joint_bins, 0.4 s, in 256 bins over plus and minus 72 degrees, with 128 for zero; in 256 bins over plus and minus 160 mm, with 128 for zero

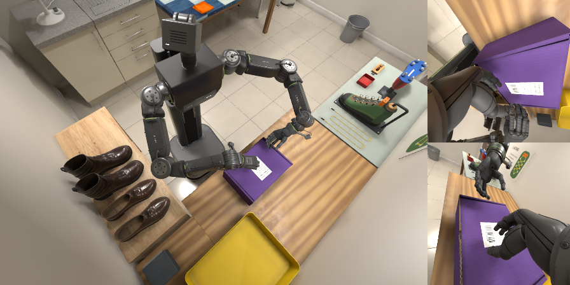R joints 62 25 -67 98 70 -59 11, 503 53 165, -10 19 -98, 54 83 10, 36, tips 12 14 104, 19 63 108, 4 61 106, -11 64 103, -25 64 93. L joints 69 60 -75 89 -54 74 -35, 516 197 190, 27 -94 -22, 55 -4 83, 44, tips 13 -11 104, 18 -67 106, 3 -68 105, -10 -68 102, -23 -70 92. Torso joints 716. Base. Camera 671 -294 1086, -35 25 -90, 56 83 2

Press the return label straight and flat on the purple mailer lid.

130 146 138 130 147 121 111 145 129 129 129 128 128 128 127 132 128 128 128 128 129 131 127 128 128 128 128 128 128 128 142 128 128 128 128 128 128 128 128 128 128 128 128 128 128 128 128 128 128 128
